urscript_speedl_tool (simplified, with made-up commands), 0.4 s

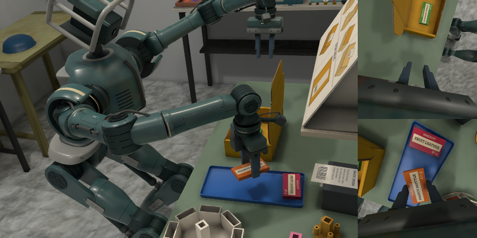R 93 714 844, 1 100 -1, 34 -1 -94, 45. L 208 591 1270, -7 98 -18, -93 0 36, 30. Base. Camera 1529, -7 53 84, 99 14 0

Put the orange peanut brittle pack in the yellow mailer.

right: speedl(in_tool([-0.011, -0.179, -0.143, -0.01, 0.00, -0.70]), a=5)
right: rq_move(157)
left: speedl(in_tool([0.000, 0.000, 0.000, 0.00, 0.00, 0.00]), a=5)
left: rq_move(185)
set_base([0.000, 0.000, 0.000])
